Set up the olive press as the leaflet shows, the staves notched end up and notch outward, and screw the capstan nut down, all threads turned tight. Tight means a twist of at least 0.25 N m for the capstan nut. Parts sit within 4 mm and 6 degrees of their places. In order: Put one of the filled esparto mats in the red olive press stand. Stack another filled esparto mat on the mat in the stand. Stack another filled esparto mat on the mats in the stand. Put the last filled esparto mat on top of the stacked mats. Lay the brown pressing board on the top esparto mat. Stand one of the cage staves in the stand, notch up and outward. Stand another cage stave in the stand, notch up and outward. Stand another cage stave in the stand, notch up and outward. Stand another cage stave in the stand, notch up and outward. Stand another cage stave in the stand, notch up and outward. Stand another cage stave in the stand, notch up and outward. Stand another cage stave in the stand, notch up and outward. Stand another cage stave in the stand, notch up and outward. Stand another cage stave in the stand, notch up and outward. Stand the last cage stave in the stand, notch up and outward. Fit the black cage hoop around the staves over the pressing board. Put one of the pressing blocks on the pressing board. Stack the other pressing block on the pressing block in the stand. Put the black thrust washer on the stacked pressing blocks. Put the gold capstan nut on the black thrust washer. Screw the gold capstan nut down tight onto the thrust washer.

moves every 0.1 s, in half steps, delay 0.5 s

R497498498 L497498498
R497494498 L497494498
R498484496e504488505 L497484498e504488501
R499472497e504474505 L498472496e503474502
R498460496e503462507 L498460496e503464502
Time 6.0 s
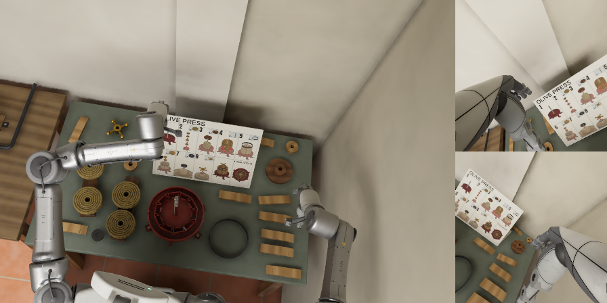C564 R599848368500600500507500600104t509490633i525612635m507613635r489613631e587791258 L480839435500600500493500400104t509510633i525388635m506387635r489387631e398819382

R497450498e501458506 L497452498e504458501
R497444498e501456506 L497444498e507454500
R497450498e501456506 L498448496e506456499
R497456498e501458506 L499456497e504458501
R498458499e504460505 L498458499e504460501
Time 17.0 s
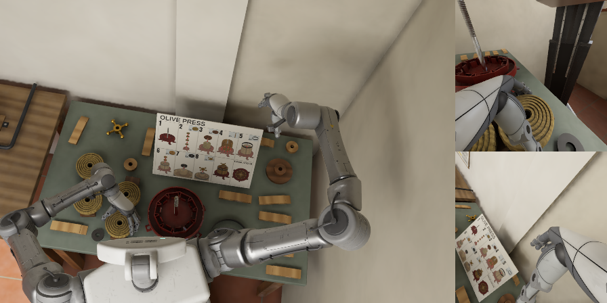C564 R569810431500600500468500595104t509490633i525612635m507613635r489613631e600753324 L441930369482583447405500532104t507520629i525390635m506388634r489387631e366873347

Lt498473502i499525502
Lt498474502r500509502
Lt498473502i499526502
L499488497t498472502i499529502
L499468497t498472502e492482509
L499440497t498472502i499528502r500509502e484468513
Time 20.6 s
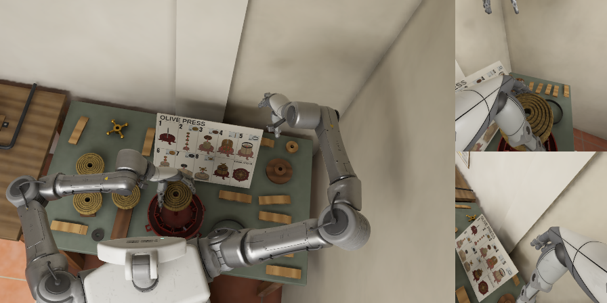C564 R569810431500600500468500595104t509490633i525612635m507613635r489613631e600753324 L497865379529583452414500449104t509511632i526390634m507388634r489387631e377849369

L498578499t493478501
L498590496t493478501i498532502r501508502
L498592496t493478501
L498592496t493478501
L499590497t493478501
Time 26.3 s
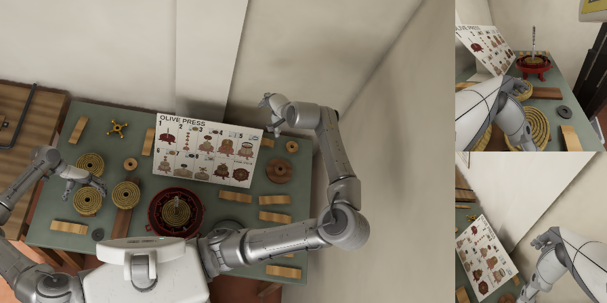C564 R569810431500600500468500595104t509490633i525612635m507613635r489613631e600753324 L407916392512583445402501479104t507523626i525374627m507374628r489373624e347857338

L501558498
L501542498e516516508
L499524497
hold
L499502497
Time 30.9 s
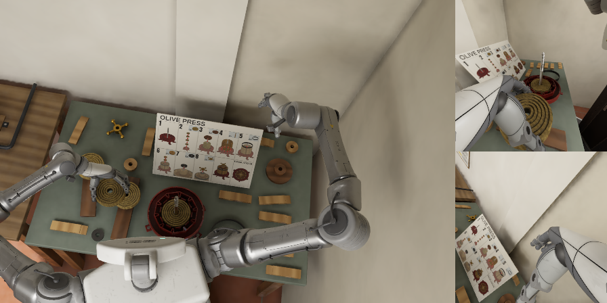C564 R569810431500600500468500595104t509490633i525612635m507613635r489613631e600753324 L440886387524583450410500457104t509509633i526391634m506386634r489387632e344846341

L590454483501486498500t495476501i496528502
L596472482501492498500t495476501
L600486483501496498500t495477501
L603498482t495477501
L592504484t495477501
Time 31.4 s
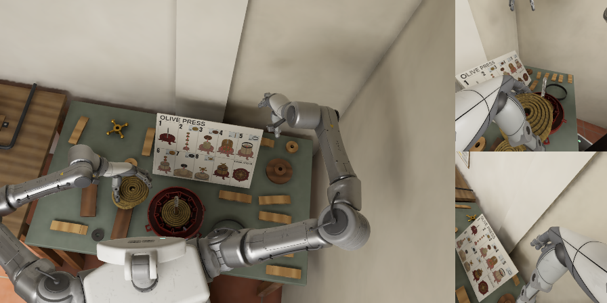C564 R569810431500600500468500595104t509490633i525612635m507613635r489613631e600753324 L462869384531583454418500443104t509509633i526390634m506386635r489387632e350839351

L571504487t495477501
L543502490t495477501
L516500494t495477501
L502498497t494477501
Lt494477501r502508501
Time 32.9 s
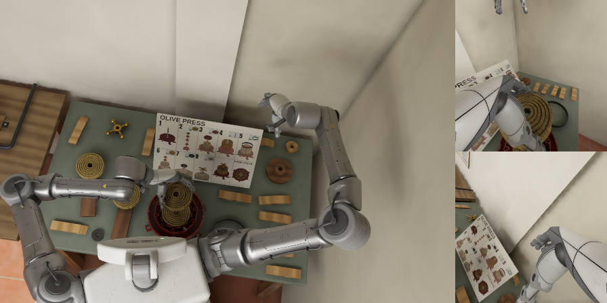C564 R569810431500600500468500595104t509490633i525612635m507613635r489613631e600753324 L497867379533584458421500439104t509509633i525391634m507386634r490387631e374844369

L498592496t493479501
L498594496t493479501
L498594496t493478501i496527502
L498590496t493478501i496526502
L498582496t493477501i496527502m501522501
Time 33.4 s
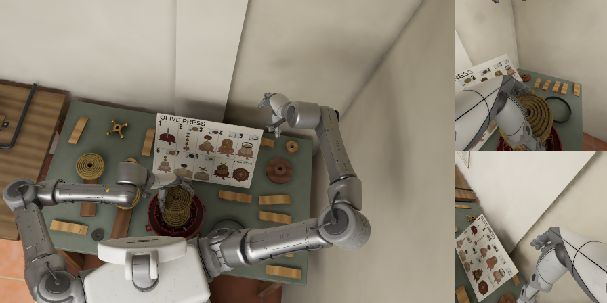C564 R569810431500600500468500595104t509490633i525612635m507613635r489613631e600753324 L497880379533584458421500439103t509508632i525392635m507387635r490388632e374855365

L498556496t493478501i498527502m500520501
L498526496t493478501r501509502
L498508496t493478500m499520500
Lt493478500
Lt493478500
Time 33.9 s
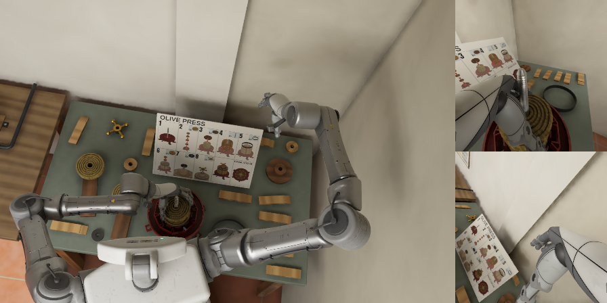C564 R569810431500600500468500595104t509490633i525612635m507613635r489613631e600753324 L497905379533584458421500439103t509510632i523392635m509388635r490388631e376869358

Lt493479500i498528502r501509502
Lt494485501i499521502m499516500r501507501
Lt498495501i499507502m500505501r500502501
Lt500501500i499500500m500500501r500499500
Li499500500m500499500
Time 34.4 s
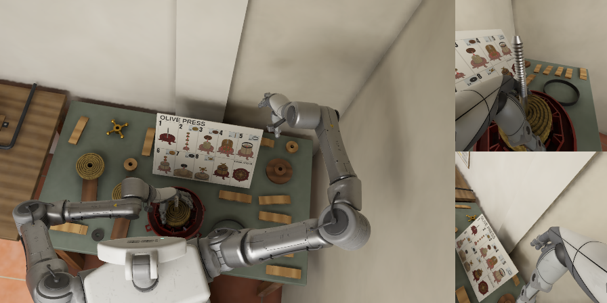C564 R569810431500600500468500595104t509490633i525612635m507613635r489613631e600753324 L497911379533584458421500439103t509509633i524392635m509388635r490388631e376871356

Li500499500r500500499
Lt500500501i500499500m500499499r500499499
Lt500502500i500499501m500497499r500497498
L498500499t499506498i500493498m499494496r500494497
Lt499508496i501490496m498491494r500491495
Lt499509495i501487493m498490493r500492495
Lt499509495i501488493m498491494r500493494
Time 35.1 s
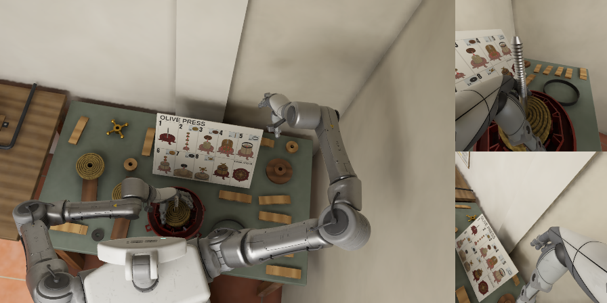C564 R569810431500600500468500595104t509490633i525612635m507613635r489613631e600753324 L497911379533584458421500439104t509511632i524390635m509386635r489386631e376871356

Lt500505497i501491495m499496497r499494496
Lt500502499i501493495m499499500r499497498
Li500498498m500502502
Li500500499m500502501r500502501
hold
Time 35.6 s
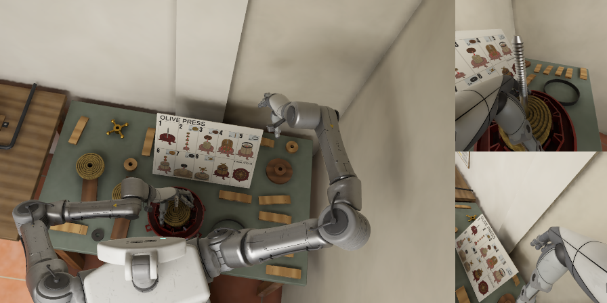C564 R569810431500600500468500595104t509490633i525612635m507613635r489613631e600753325 L497911379533584458421500438104t508520628i524381632m507375628r489376625e376871356

hold
hold
L499496497
L499486497
L497472501
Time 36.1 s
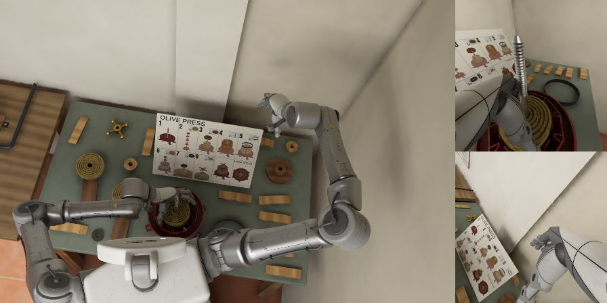C564 R569810431500600500468500595104t509490633i525612635m507613635r489613631e600753324 L497911379533584458421500438104t507524626i525374627m507374627r489374623e376871356

L489460509
L477452523
L459456547
L444466563
L432480563500506500500
L423494547500512500500
L412512531497518501500
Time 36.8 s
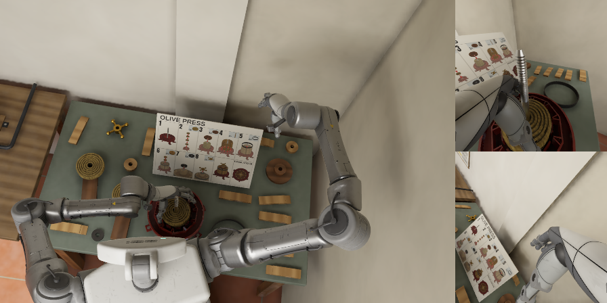C564 R569810431500600500468500595104t509490633i525612635m507613635r489613631e600753324 L496905381533584458421500438104t507524626i525374627m507374627r489374623e374866359

L407526517497524501500
L404530511498528499500
L405532509498530499500
L404532511497528501500
L408536509497526501500
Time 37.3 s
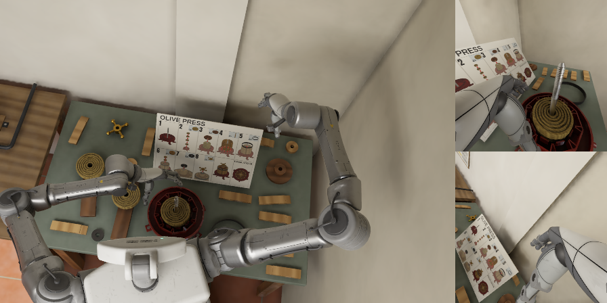C564 R569810431500600500468500595104t509490633i525612635m507613635r489613631e600753324 L479900395531584456418500443104t507524626i525374627m507374627r489374623e364852360

L429544506499522502500
L456548502499514502500
L481534499
L494512498499502502500
hold
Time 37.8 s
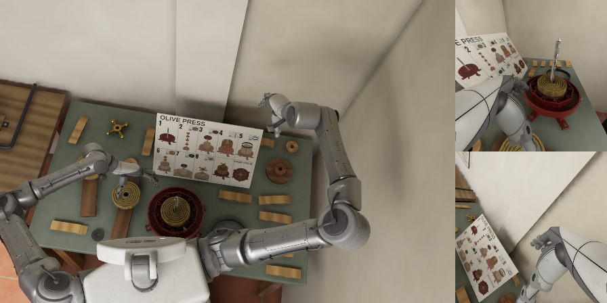C564 R569810431500600500468500595104t509490633i525612635m507613635r489613631e600753324 L453908399520583448406501465104t507524626i525374627m507374627r489374623e359853355

hold
L499520497
L499542497e515518503
L499556497e518524502
L499556497
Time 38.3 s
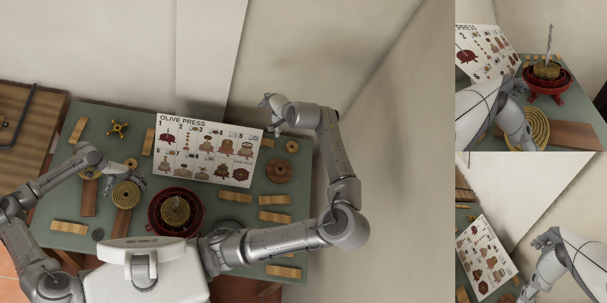C564 R569810431500600500468500595104t509490633i525612635m507613635r489613631e600753324 L444916400515583446404500473104t507524626i525374627m507374627r489374623e361857354

L499544497
L499524497
L499510497
hold
hold
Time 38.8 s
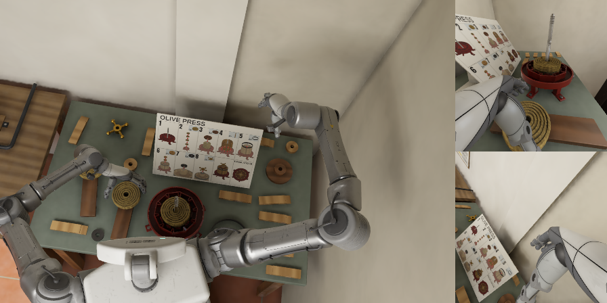C564 R569810431500600500468500595104t509490633i525612635m507613635r489613631e600753324 L445925399515583446404500473104t507524626i525374627m507374627r489374623e364862354

hold
hold
Lt500499500i500503502m500501501r500501501
Lt501495501i500507504m500504503r500504503
Lt501492504i500510506m500508506r500508505
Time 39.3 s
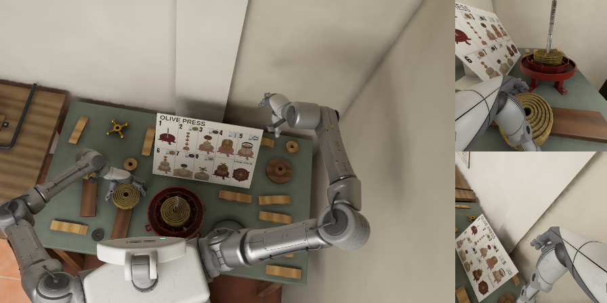C564 R569810431500600500468500595104t509490633i525612635m507613635r489613631e600753324 L445930400515583446404500473104t507524626i525374627m507374627r489374623e365863354

Lt501490505i500511506m500510506r500510506
Lt501490505i500511504m500511505r500511506
Lt500496502i500511503m500511503r500511503
Lt499507498i500499500m500511502r500511502
Lt498507497i500499500m500499500r500499500
Lt499489502i499505501m500499499r500501501
Lt500472506i499516503m500501500
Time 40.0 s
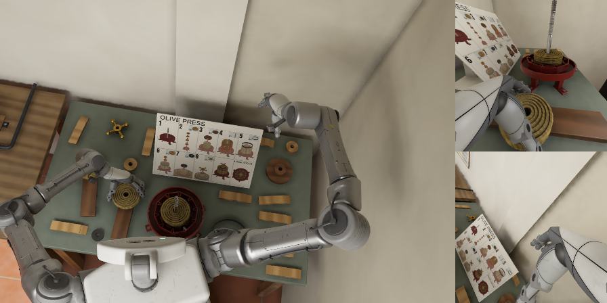C564 R569810431500600500468500595104t509490633i525612635m507613635r489613631e600753324 L445930400515583446404500473104t508514631i525386634m507385634r489384630e365863354

Lt501464504i499525502m500516500r500506501
Lt500469503i499525502m500518501r500507501
Lt499470502i499525502r500508502
Lt499470502
L499494497t499470502
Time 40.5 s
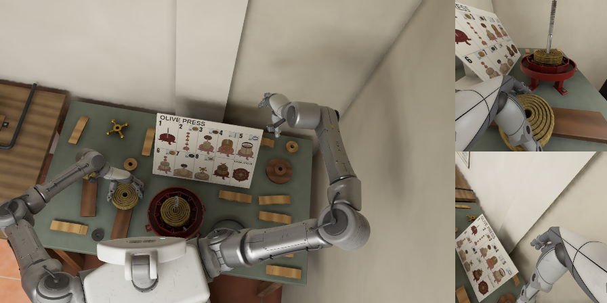C564 R569810431500600500468500595104t509490633i525612635m507613635r489613631e600753324 L444930399515583446404500473104t508513631i525390635m507389634r489388631e365863354

L499476497t499471502r501507501
L499454497t499471502
L499424497t498472502
L502402497t498472502i498526503e477448509
L516396491500496500500t498472502m498519500e477444509
L530400487500492500500t498473502r501509502e479452506
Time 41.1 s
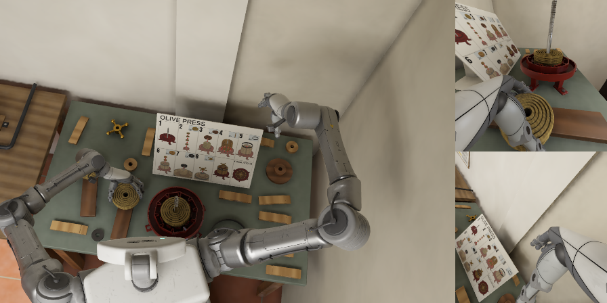C564 R569810431500600500468500595104t509490633i525612635m507613635r489613631e600753324 L445929399515583446404500473104t509511632i526391635m508389635r488388631e364863354

L541404482498488499500t498473502i498528503e484456506
L546406478498486499500t498473502r502509502
L547406476501486498500t498473502
L547408476501486498500t497473502
L549408477498486499500t497473502
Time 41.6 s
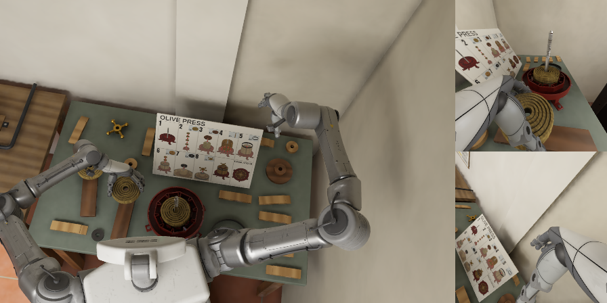C564 R569810431500600500468500595104t509490633i525612635m507613635r489613631e600753324 L448905398516583447405500470104t509511632i525390634m507388635r488387631e358850355

L548408479498486499500t497473502e502450516
L552412477499486497500t497473502e505444518
L555420474501488498500t497473502e514452522
L567448468500492500500t497473502e531472530
L580474462t496474502e541486536
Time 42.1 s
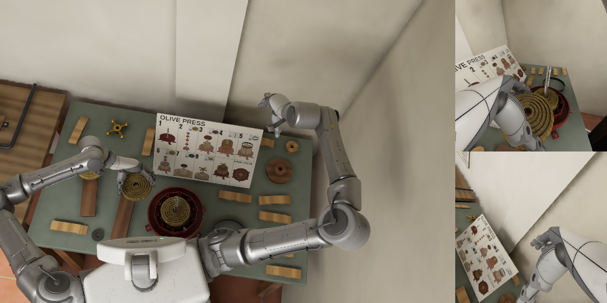C564 R569810431500600500468500595104t509490633i525612635m507613635r489613631e600753324 L463878392524583450410499457104t509511632i525390634m507388635r488387631e355838357

L591494460499498497500t496474501e552496541
L591502460t496474501e559504541
L575504466t496474501e556508535
L553504475t496475501i498528503e544512524
L526502486t495475501i498527503
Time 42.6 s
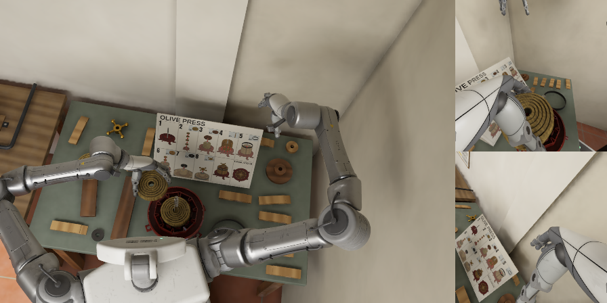C564 R569810431500600500468500595104t509490633i525612635m507613635r489613631e600753324 L479864386527583452413499450104t509511632i525390634m507388635r488387631e361827365

Lt495475501r503508502
L498498496t495475501i498528503r503509502
Lt495476501i498529503
Lt495476501
L498504499503500502500t494476501i498528503
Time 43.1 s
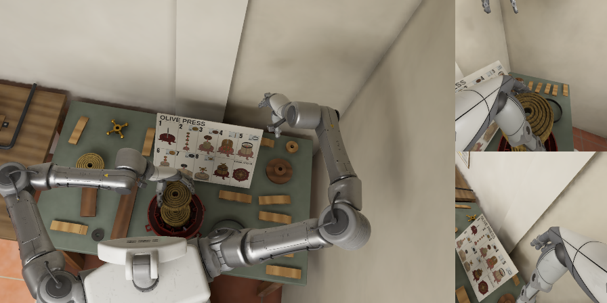C564 R569810431500600500468500595104t509490633i525612635m507613635r489613631e600753324 L497865379528583451414500450104t509510632i525389634m507387635r488387631e373828372

L497512501504500505500t494476501
L498520499t494476501
L498526499t494476501i498529503
L498542499t494476501
L498560496t494476501
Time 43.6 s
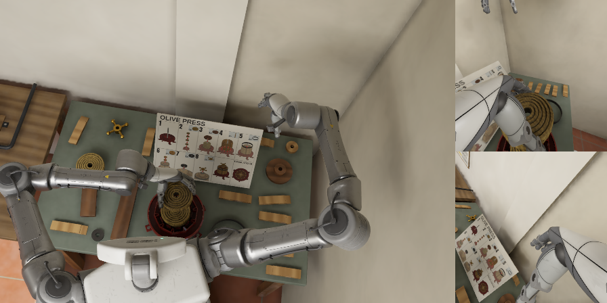C564 R569810431500600500468500595104t509490633i525612635m507613635r489613631e600753324 L496867379528584452414500450104t509510632i525389634m507387635r489386631e373829372

L499574494t494476501
L499582497t493477501
L499588497t493477501
L498588496t493477501
L498582496t493477501
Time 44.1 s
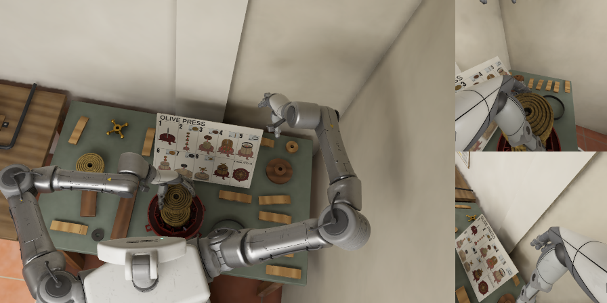C564 R569810431500600500468500595104t509490633i525612635m507613635r489613631e600753324 L496877379527584453414499450104t509510632i525389634m507387635r489386631e374835372

L498570496t493477501
L498546496t493477501
L499522497t493477501
L501506496t492477501
Lt492478501i498530503
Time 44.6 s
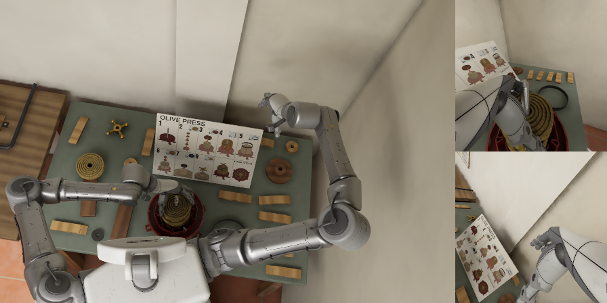C564 R569810431500600500468500595104t509490633i525612635m507613635r489613631e600753324 L496900379527584452413499450104t509511632i525389634m507388635r489386631e375851368

Lt492478501
Lt492478501
Lt493483501i498522503m499515501r502507502
Lt498494501i499507502m500505501r501502501
Lt500501500i500500501m500499500r500499500
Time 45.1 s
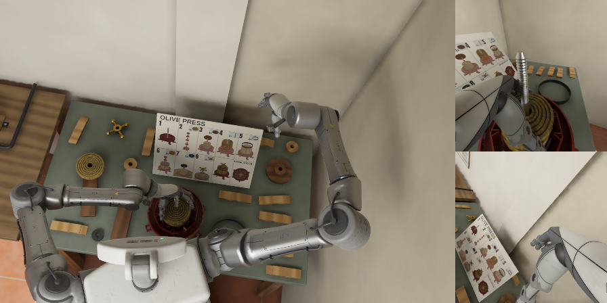C564 R569810431500600500468500595104t509490633i525612635m507613635r489613631e600753324 L497907379527584453414499450104t509511632i526389634m507388635r489386631e376855366

Li500500501
Li500501500r500500499
Lt500499500i500501500m500500499r500499499
Lt500501500i500499500m500497499r500497498
Lt500504498i499494498m500493496r500494496
Lt499507496i499492496m499491495r500492495
Lt499509495i499490493m499491494r500490493
Li499487490m499493495r500492494
Lt500504498i500492493m500497497
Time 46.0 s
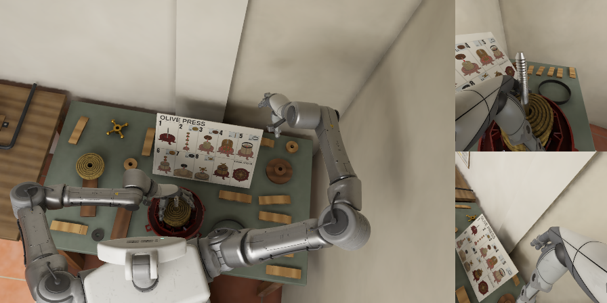C564 R569810431500600500468500595104t509490633i525612635m507613635r489613631e600753324 L497907379527584453414499450104t508513632i526386634m507385634r489384630e376855366

Li500499498m500500499r500499499
Li500503502m500501501r500501501
Lr500502502
hold
L499496497
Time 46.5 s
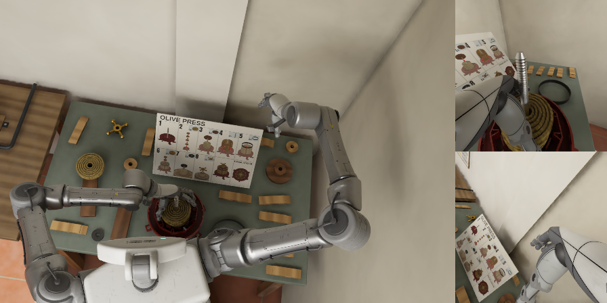C564 R569810431500600500468500595104t509490633i525612635m507613635r489613631e600753324 L496907379527584453414499450104t507523627i525373626m506374627r489372622e376855366

L499486497
L497472501e498474511
L489460512
L480452530
L466456554
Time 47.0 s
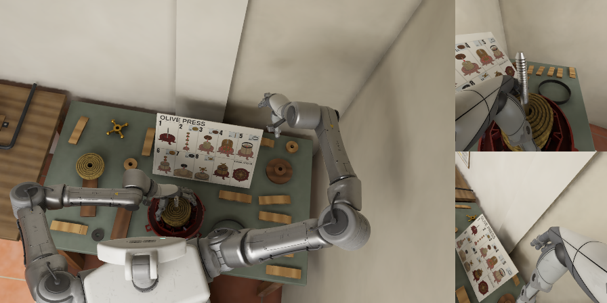C564 R569810431500600500468500595104t509490633i525612635m507613635r489613631e600753324 L497906379527584453414499450104t507524626i525375627m506374627r489373623e376855366

L453464574
L440478573
L428492562500498500500
L416506550
L409514540500498500500
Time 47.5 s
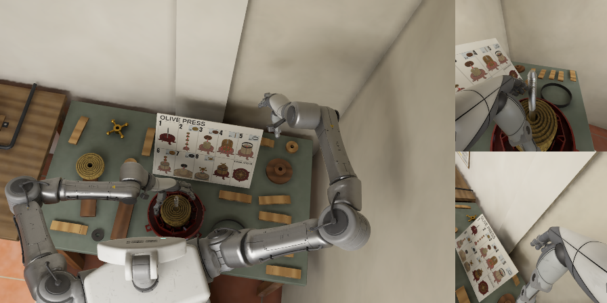C564 R569810431500600500468500595104t509490633i525612635m507613635r489613631e600753324 L493897386527584453414499450104t507524626i525375627m506374628r489373623e374845369

L404520537
L402520536500498500500
L404520537
L404520537500498500500
L404520537e482506481
